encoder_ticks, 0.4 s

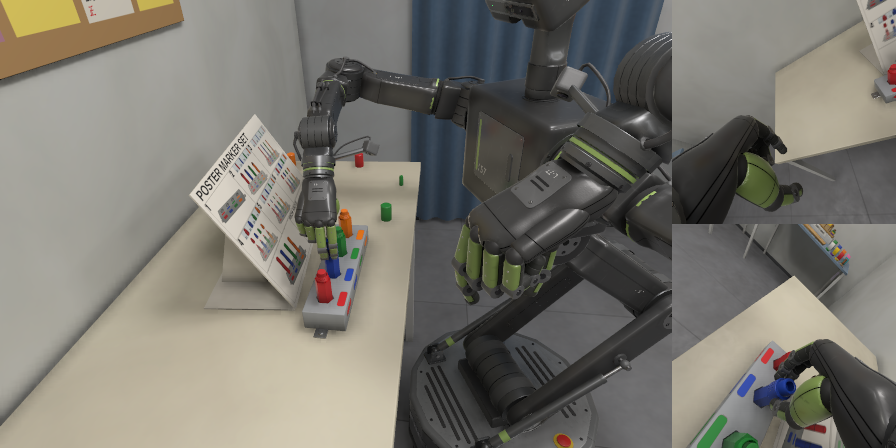R joints 104 26 -100 99 104 -48 -3, 453 34 106, -1 -1 -100, 28 96 -1, 20, tips 14 29 124, 24 65 125, 7 64 126, -10 41 57, -21 41 51. L joints 130 88 -79 108 98 -102 18, 340 431 301, 0 0 -100, -100 9 0, 27, tips 15 -17 125, 15 -75 125, 6 -44 74, -10 -41 66, -21 -39 59. Torso joints 278. Base. Camera 544 728 599, -13 -84 -53, -98 20 -8
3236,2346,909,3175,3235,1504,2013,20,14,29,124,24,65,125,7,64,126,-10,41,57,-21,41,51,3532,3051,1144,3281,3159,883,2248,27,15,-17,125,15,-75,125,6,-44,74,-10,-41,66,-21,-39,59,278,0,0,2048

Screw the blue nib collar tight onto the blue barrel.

3321,2311,836,3298,2907,1454,2700,5,16,44,120,23,58,123,6,55,122,-10,42,56,-21,41,51,3532,3050,1144,3281,3159,883,2249,27,15,-17,125,15,-76,125,6,-44,74,-10,-41,65,-21,-39,59,278,0,0,2048
